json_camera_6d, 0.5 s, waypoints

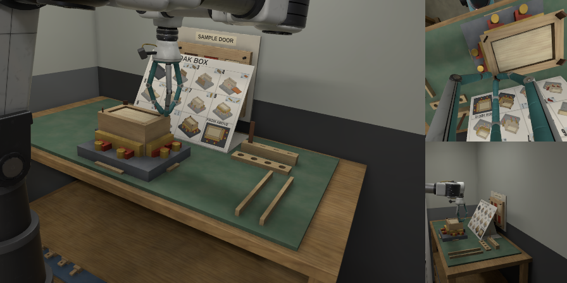R -140 -91 978, -8 92 38, -27 -39 88, 11, tips 0 -18 200, 8 4 199, -9 4 200. Base. Camera 456, 8 -92 -39
{"arm": {"position": [-0.140, -0.091, 0.978], "rotation": [-0.961, 0.031, -0.276, -0.266, -0.385, 0.884], "gripper": 0.011, "thumb": [0.000, -0.018, 0.200], "index": [0.008, 0.004, 0.199], "middle": [-0.009, 0.004, 0.200]}, "base": [0.000, 0.000, 0.000]}

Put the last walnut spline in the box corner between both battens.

{"arm": {"position": [-0.081, -0.129, 0.974], "rotation": [-0.904, 0.097, -0.416, -0.420, -0.376, 0.826], "gripper": 0.021, "thumb": [0.000, -0.018, 0.200], "index": [0.015, 0.008, 0.199], "middle": [-0.014, 0.009, 0.199]}, "base": [0.000, 0.000, 0.000]}
